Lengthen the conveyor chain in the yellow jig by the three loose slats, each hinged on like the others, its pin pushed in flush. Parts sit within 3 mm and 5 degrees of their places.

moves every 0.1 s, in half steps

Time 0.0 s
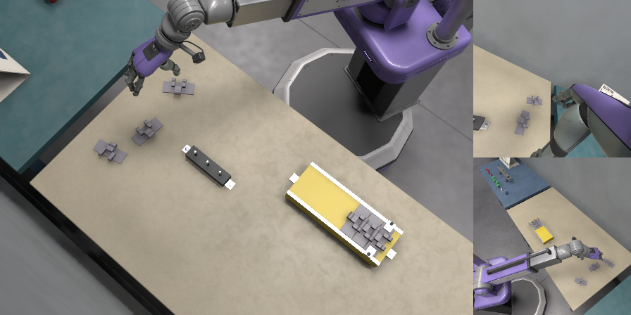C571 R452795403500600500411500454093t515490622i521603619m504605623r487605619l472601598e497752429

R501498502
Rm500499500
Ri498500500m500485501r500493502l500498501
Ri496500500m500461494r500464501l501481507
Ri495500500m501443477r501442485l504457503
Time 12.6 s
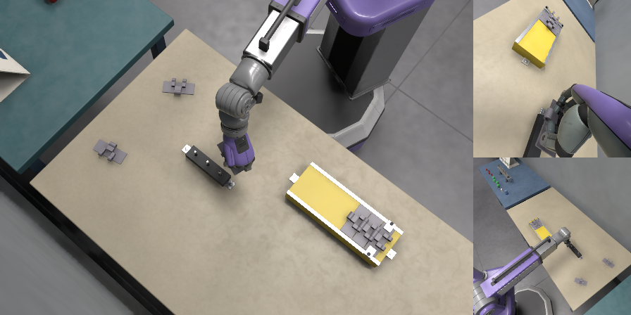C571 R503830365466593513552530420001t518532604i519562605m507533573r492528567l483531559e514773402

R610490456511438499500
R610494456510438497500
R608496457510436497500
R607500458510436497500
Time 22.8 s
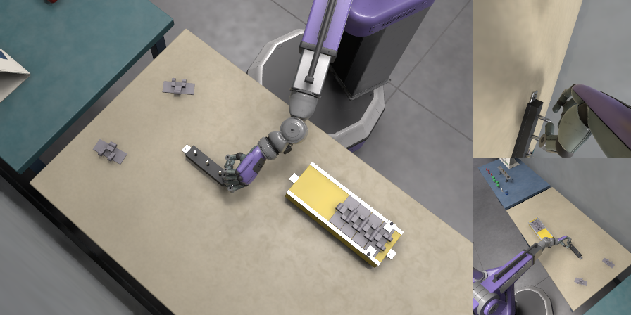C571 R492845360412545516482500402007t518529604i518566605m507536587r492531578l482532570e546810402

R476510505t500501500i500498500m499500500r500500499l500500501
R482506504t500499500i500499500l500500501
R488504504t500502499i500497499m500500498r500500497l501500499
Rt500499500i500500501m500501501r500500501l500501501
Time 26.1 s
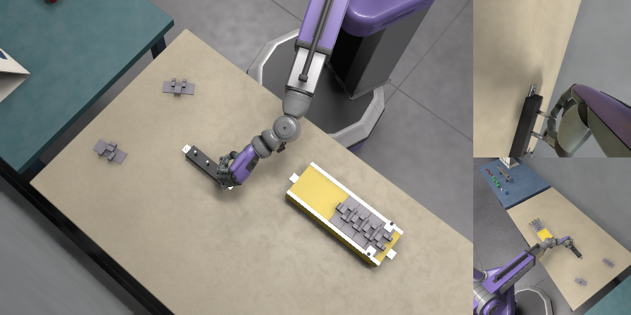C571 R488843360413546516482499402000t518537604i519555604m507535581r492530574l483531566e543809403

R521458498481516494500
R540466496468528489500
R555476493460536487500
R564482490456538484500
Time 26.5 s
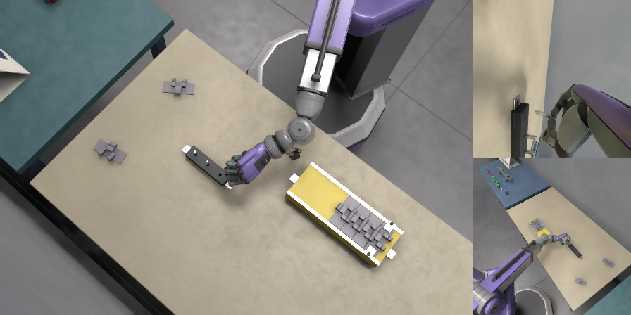C571 R497837359420557520463480409000t518537604i519555604m507535581r492530574l483531566e550804399

R573486490456540484500
R580490489456540484500
R590492489456540484500
R595494489456538484500
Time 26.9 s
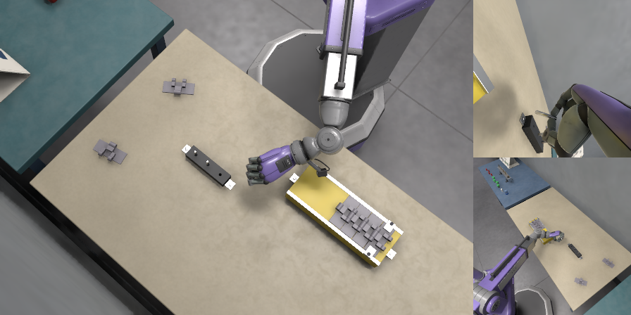C571 R514836356433571520438461432000t518537604i519555604m507535581r492530574l483531566e564802393

R601496488458540483500
R604498489458540483500
R608500489458540483500
R606500489456540484500
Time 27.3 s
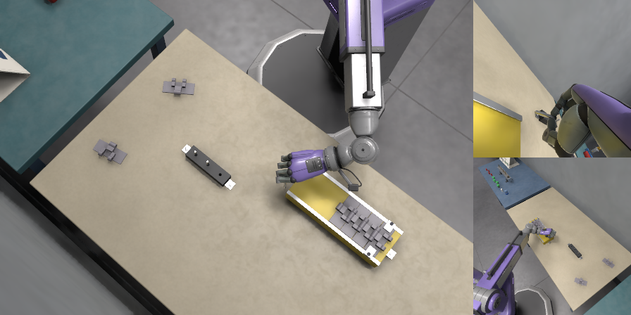C571 R536836354446583513419453465000t518537604i519555604m507535581r492530574l483531566e581800386

R606502488455540482500
R604504489457538481500
R600506490458538483500
R597506492457540481500
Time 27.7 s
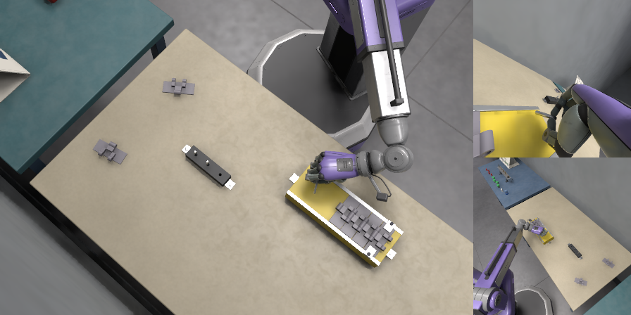C571 R556838351457590499410457502000t518537604i519555604m507535581r492530574l483531566e597798379

R589506491457540481500
R581508493455540482500
R571512494455540482500
R561512497457538481500
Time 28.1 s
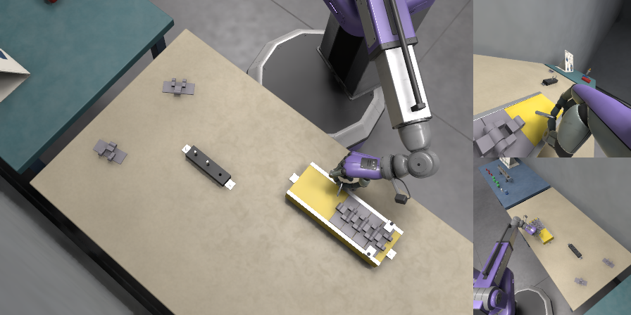C571 R572840348465592481411474538000t518537604i519555604m507535581r492530574l483531566e609797375

R546514497458538483500
R535514498460536482500
R521512501468530485500
R510508502477520489500
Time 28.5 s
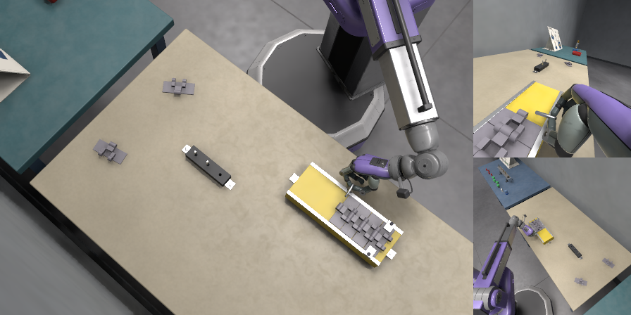C571 R579842347468588466421495561000t518537604i519555604m507535581r492530574l483531566e613796374

R501504502486512494500
R499502503492506497500
hold
hold
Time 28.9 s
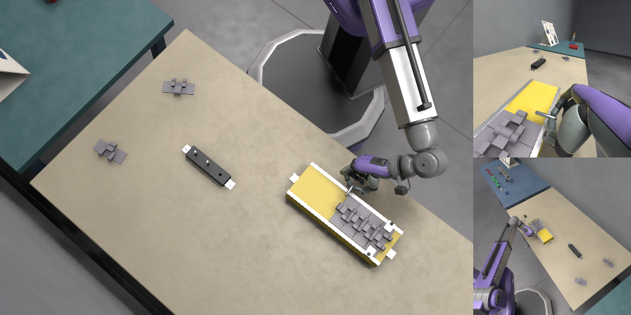C571 R579843347467587462424500565000t518537604i519555604m507535581r492530574l483531566e613796375

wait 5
R497500499
hold
hold
hold
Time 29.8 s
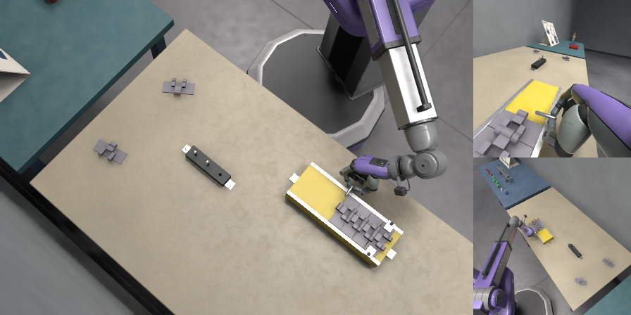C571 R579843347467587462424499565000t518537604i519555604m507535581r492530574l483531566e612796375

R513502491500502500500
R528508479499506498500
R539514470499506498500
R536516469498506501500
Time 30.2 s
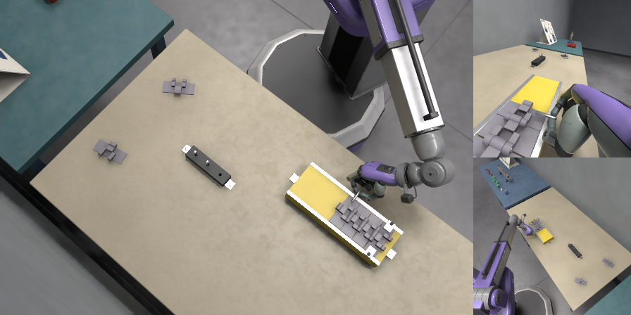C571 R585845343467587463426500567000t518537604i519555604m507535581r492530574l483531566e616797370

R525512474
R512508483
R503502492
hold
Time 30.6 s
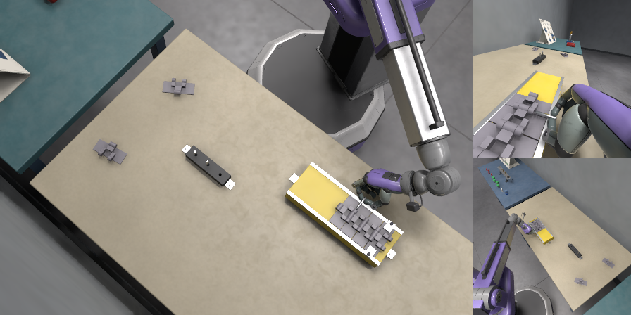C571 R587847339466586463427500568000t518537604i519555604m507535581r492530574l483531566e620800365

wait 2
R497500499
R494500496
R493500495
R494498496499498498500
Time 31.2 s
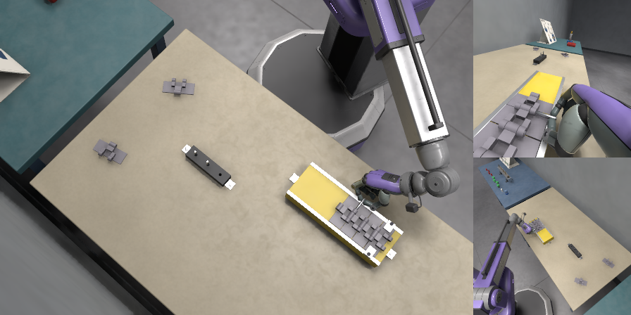C571 R586847338466586463427500568000t518537604i519555604m507535581r492530574l483531566e619800364

R496498497
hold
hold
hold
hold
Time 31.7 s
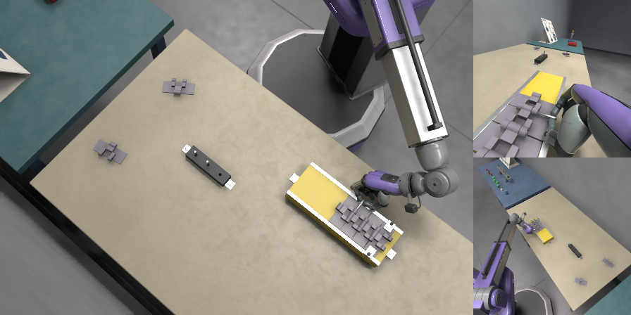C571 R586847338467587463426501567000t518537604i519555604m507535581r492530574l483531566e619800364

R495498498501502502500
R493498495
R490498494
R490498494
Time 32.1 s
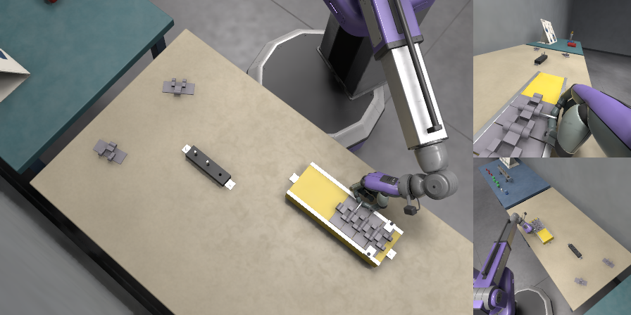C571 R585847337466586463427500568000t517537603i519555604m507535581r492530574l483531566e618800363

R488500490
R489500487
R491500491
R493500495
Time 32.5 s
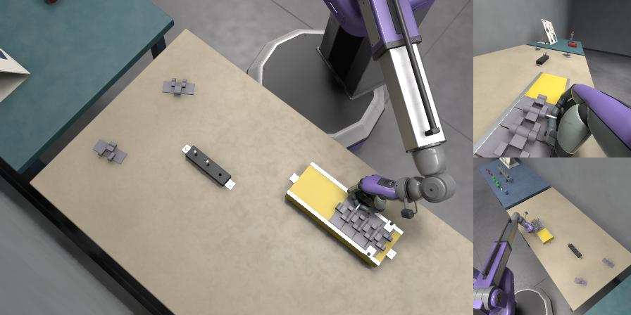C571 R583847335466586463427500568000t518537603i519555604m507535581r492530574l483531566e617800361

hold
R497500499
R497500499
hold
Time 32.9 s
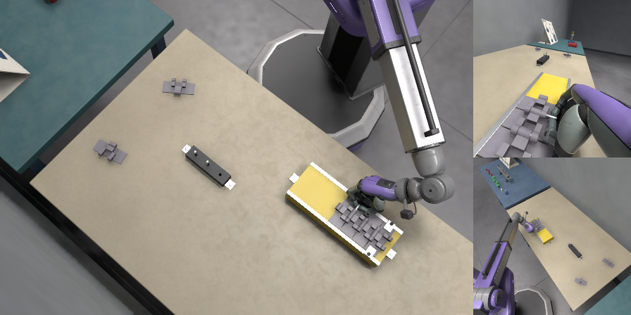C571 R583847334466586463427500568000t518537603i519556604m507535581r492530574l483531566e616800360

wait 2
Ri500499499
Ri500500499r500500501
Rt500499500i500501500r500500501
Rr500500499
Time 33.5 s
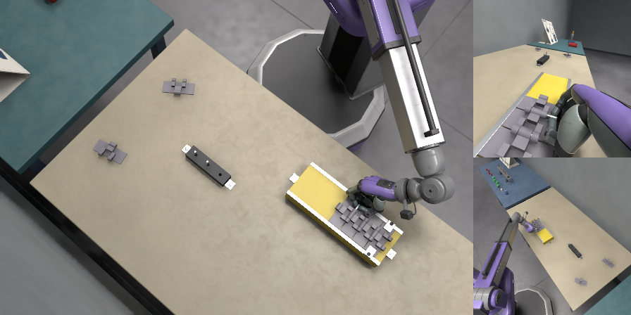C571 R583847334466586463427500568000t518537603i519557604m507535581r492530574l483531566e616800360

Rt500498501i500501501r500500499
Rt500498501
Rt500494502i499505501
Rt500493502
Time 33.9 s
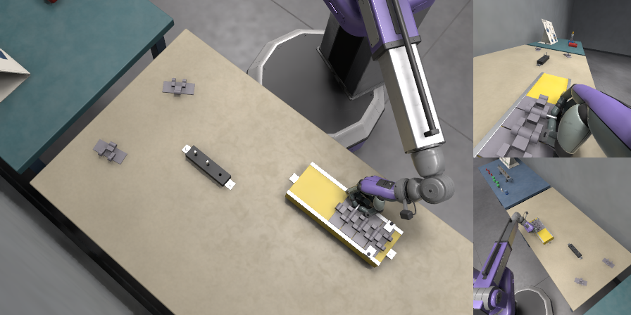C571 R583847334466586463427500568000t518535603i519558604m507535581r492530574l483531566e616800360

Rt500493502i499505501
Rt499495500
Rt499497500i499503501
hold
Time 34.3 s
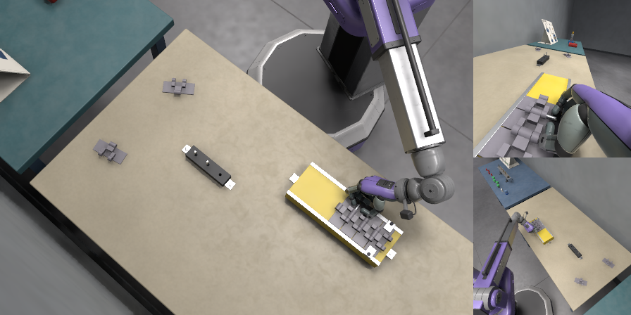C571 R583847334466586463427500568004t518529603i518561604m507535581r492530574l483531566e616800360

Rt499500499
hold
Rt499501499
R499500503t500502500i499501502
R504500507500504500500
R507500514500508500500t500502501
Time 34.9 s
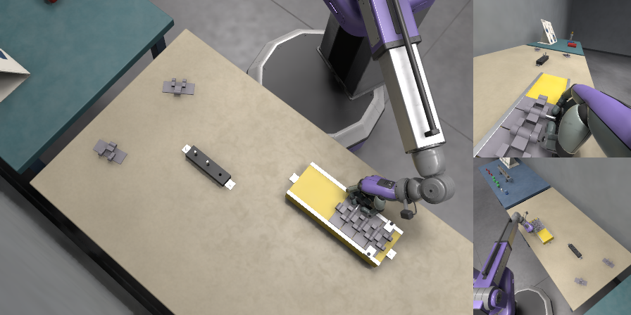C571 R583847335465586464428499569002t517531603i518561605m507534581r492530574l483531566e617800360

R512500519499512498500t500502500
R512500521501512497500t500502500
R506500521501510497500
R499500521
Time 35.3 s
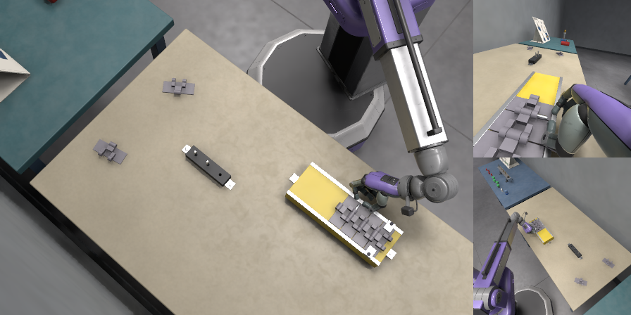C571 R585847339463587467433500574000t517533603i518561605m507534581r492530574l483531566e618800361

R490498516500504500500t501501500
R487498509
R484500499
R486500494
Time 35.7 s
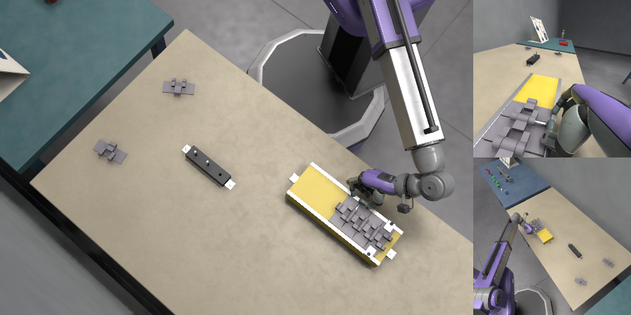C571 R583847340463587467434500575000t518534603i518562606m507534581r492530574l483531566e616799362

R488500488i500500499
R488498488
R487500487
R488500488
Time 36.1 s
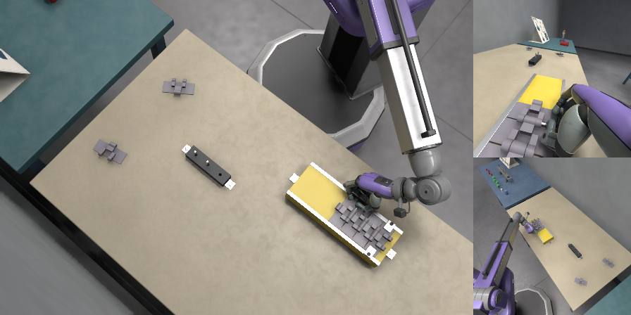C571 R580847337463587467434500575000t518534603i518561604m507534581r492530574l483531566e614800360

R491498491
R492498493
hold
Ri500500501
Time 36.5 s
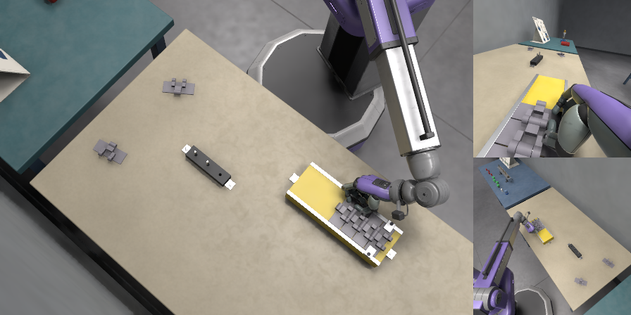C571 R579847336463587467433500575000t517534603i518561605m507534581r492530574l483531566e613800358

hold
Rt501499501
hold
hold
R504484509501498497500t501496501i499504500m500501502r500500501l500500502
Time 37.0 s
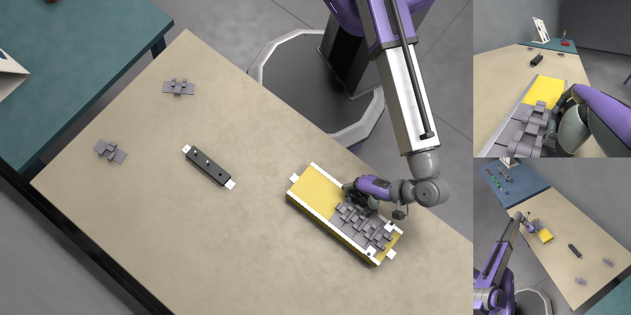C571 R579847336463587467433500575000t517534603i519561605m507534581r492530574l483531566e613800358

R505470520504494496500t500492501i498509500m500501503r499501502
R493466530516482488500i499507500m500501503r499501503l500501502
R476476532528468479500t500497500m500501503l500501502
R462484532533460472500l500501502
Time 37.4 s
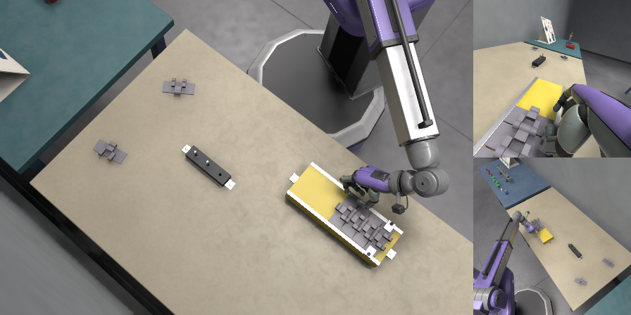C571 R579842341474592472425499566011t517527604i517569605m507536585r491531577l482532568e610793364

R455488531535456471500i500499500m500501502
R452490533535454471500l500500502
R447492533533454472500
R442494536532452471500
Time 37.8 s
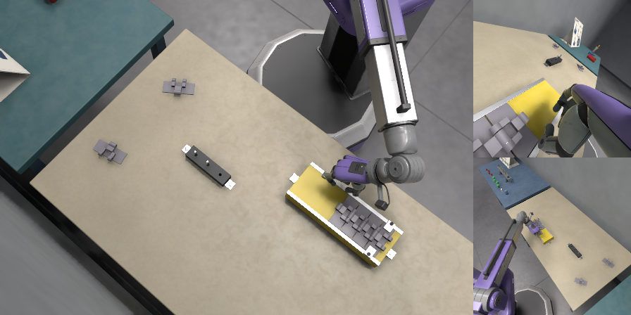C571 R570840348499600491408503540010t518527604i517568605m507536586r491531578l482532570e595786370

R436496538530452471500
R432496543530450471500
R427498547529448472500
R422498550526448471500
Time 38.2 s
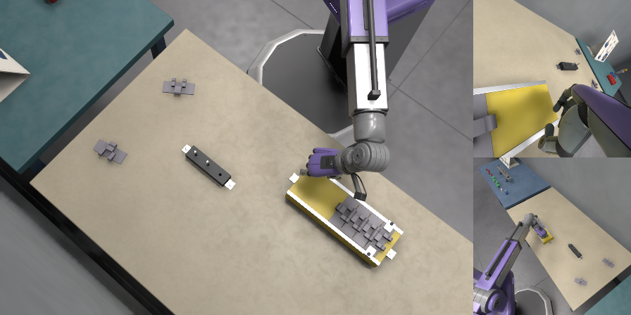C571 R558840357518597515402517509010t518527604i517568605m507536586r491531578l482532570e577783376

R419500552523448471500
R413500554522448471500
R410502558520446472500
R406502562517444471500
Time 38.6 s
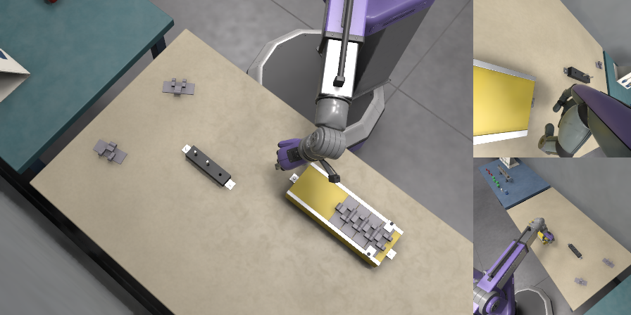C571 R542840368528588538410538478010t518527604i517568605m507536586r491531578l482532570e556781384

R402502564513444471500
R401502565511442472500
R401502567509442473500
R401502567506442477500
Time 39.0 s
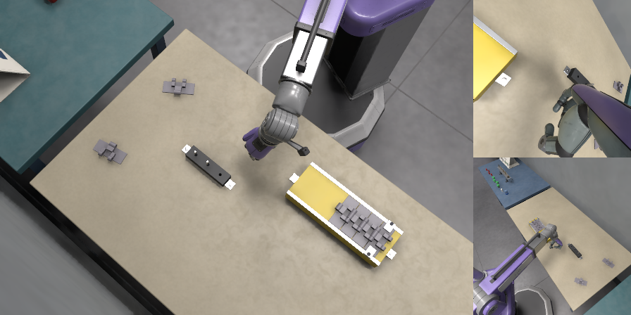C571 R522841382526579555434556451010t518527604i517568605m507536586r491531578l482532570e534781394

R401504567502442477500
R403504566500440478500
R406502567499440480500
R410502565496438482500
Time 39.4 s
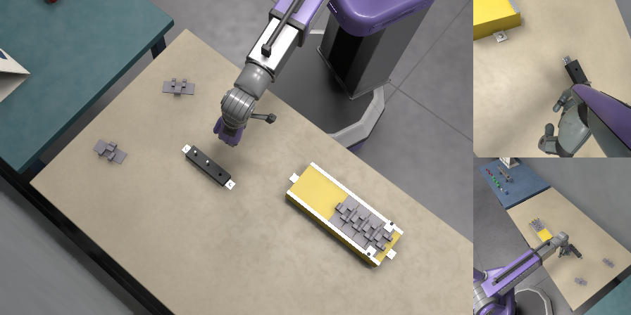C571 R503841395514576564468565430010t518527604i517568605m507536586r491531578l482532570e514782405

R411504564492438484500
R415504562490438485500
R419502562489438487500
R426502557488438490500
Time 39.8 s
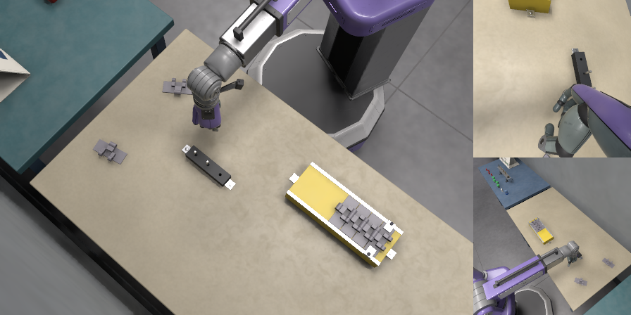C571 R485842408496579561508561421010t518527604i517568605m507536586r491531578l482532570e498782417

R431504554487438491500
R438504551485438492500
R442504549484436495500
R448504544482438495500
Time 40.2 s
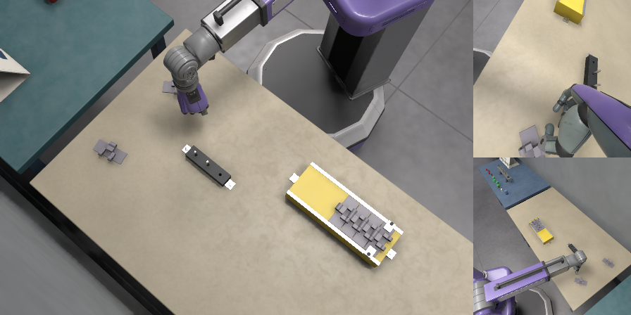C571 R471844417477586546544551427010t518527604i517568605m507536586r491531578l482532570e487783429

R454504538484438495500
R461504533485438492500
R468506529488440486500
R472506525489442479500
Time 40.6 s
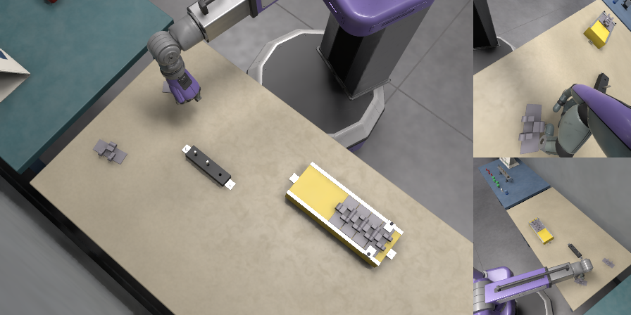C571 R463845423467592524575540447010t518527604i517568605m507536586r491531578l482532570e477785437

R476504519491444473500
R480504514491446469500
R486504512490450467500
R491504509490460471500
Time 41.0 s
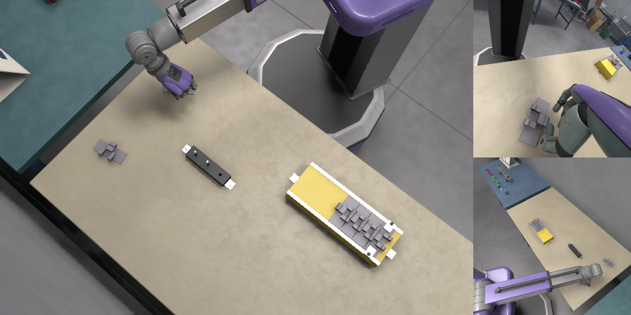C571 R459847425481598507595520478010t518527604i517568605m507536586r491531578l482532570e463788437

R496502504492472479500
R499502503496482487500
R501500502498490492500
hold
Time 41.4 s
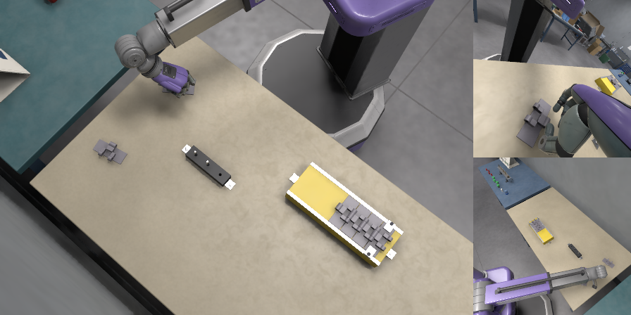C571 R459847426491600500599509492010t518527604i517568605m507536586r491531578l482532570e457791436

hold
hold
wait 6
R504512503499500498500
R504524503500502496500
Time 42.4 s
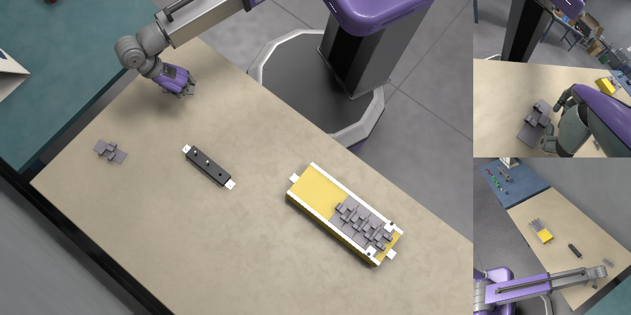C571 R459849426493600500599507492010t518527604i517568605m507536586r491531578l482532570e457791436

R504534503499502494500
R502534504499500494500
R502530504499500494500
R501520502500500496500
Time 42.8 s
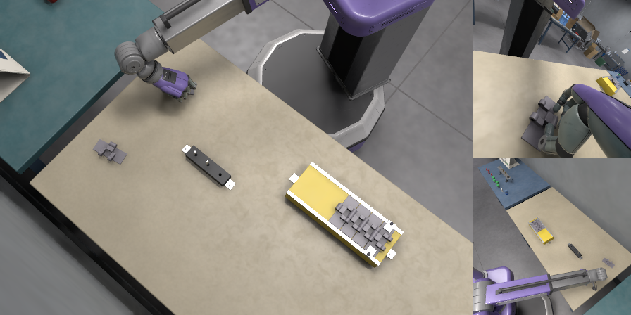C571 R460855426497600500600503491010t518527604i517568605m507536586r491531578l482532570e455798437

R501512502
R501506502499500498500
hold
hold
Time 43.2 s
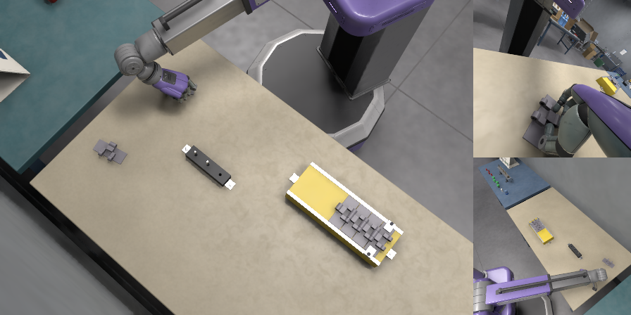C571 R460857426498600500600502491010t518527604i518568605m507537586r491531578l482532570e454800436

Ri500501500
hold
R501500502
Ri500501501
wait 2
Rt500503500i500498500
Rt500505500i500496500
Ri500496500
Rt500499500i501496500
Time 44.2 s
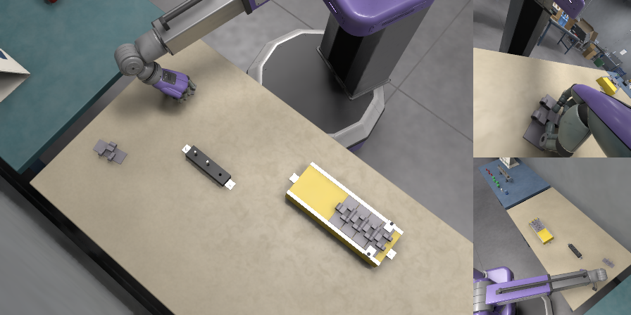C571 R460857426498600500600502491005t518531604i518564605m507537586r491531578l482532570e454800437

Ri501496500
Ri501496500
Ri500498500
Rt500503499i500499499m500499499l501500500
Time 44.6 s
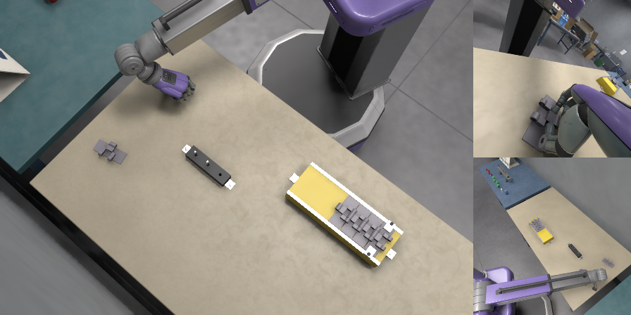C571 R460857426498600500600502491006t518528604i519561604m507537586r491531578l482532570e454800437

Rt500505498i500498498m500498496r500499496l501500497
Rl502499496
Rt500504499i500495498m500498496r500499496
Ri501495498m500498496r500499496l502499496
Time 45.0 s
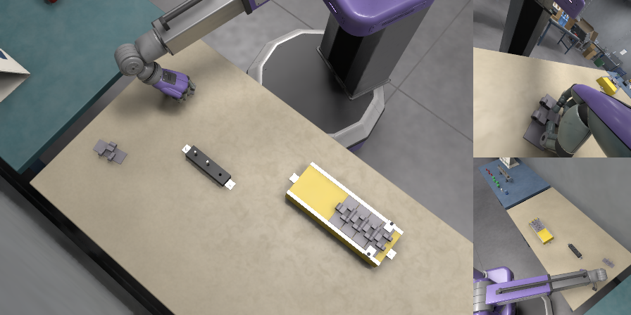C571 R460857426498600500600502491002t518531604i518562604m507534582r491530575l483531566e454800437

Rm500498496r500499496l501499496
Rm500499496r500499496
Rm500499496r500499496l501500497
R501498502t500502498m500499496r500499496
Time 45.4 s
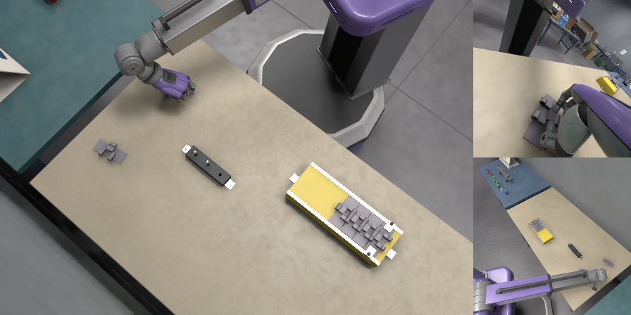C571 R460857426498600500600502491000t518532604i519562604m507532577r492529570l483530561e454800437

R501486502
R504474500500502500500m500500497r500500496l500501499
R519464488500516500500
R538460472500532500500
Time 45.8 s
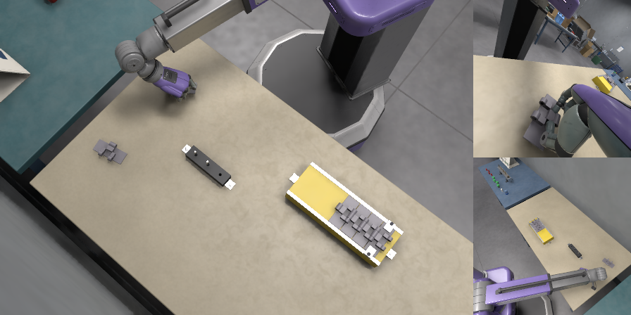C571 R462852424498600501599502484000t518532604i519562604m507532573r492529567l483531559e456797437

R560462455500548500500
R578468441500556500500r500500497
R590474433500560500500
R594478429500556500500
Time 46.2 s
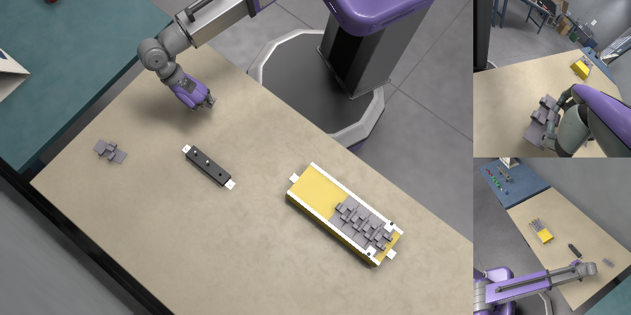C571 R477846412498600503586503449000t518532604i519562604m507532573r492529566l483531559e470791436

R597480425500554500500
R597482425497550499500
R596482428497546499500
R596484428497544499500
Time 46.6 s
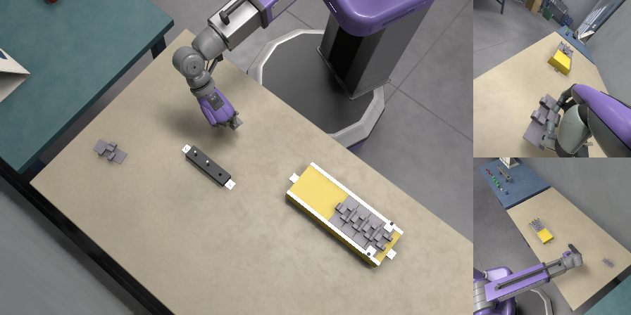C571 R496843397499600504565503424000t518532604i519562604m507532573r492529566l483531559e492788431

R595484426498544501500
R599486424498544501500
R597486425498542501500
R598486427498542501500
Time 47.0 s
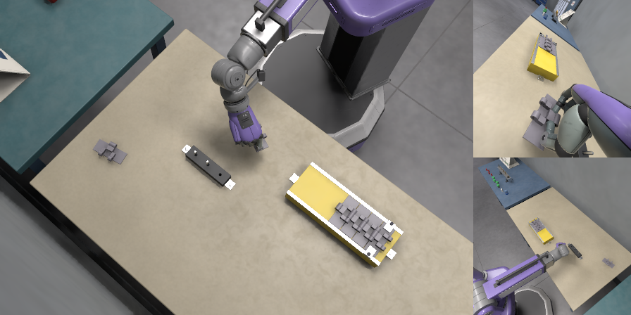C571 R515840381499600504539504408000t518532604i519562604m507532573r492529566l483531559e513785424

R597486425497542499500
R595488426497542499500
R593490427497544499500
R590492430498544501500
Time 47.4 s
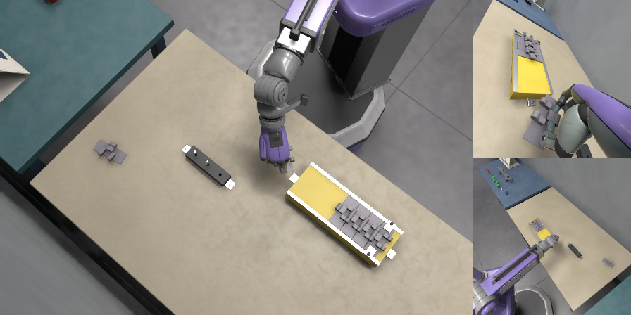C571 R533838366501600504511504401000t518532604i519562604m507532573r492529566l483531559e534783415

R586494435498542501500
R582494439498542501500
R574496443498542501500
R568498448498540501500
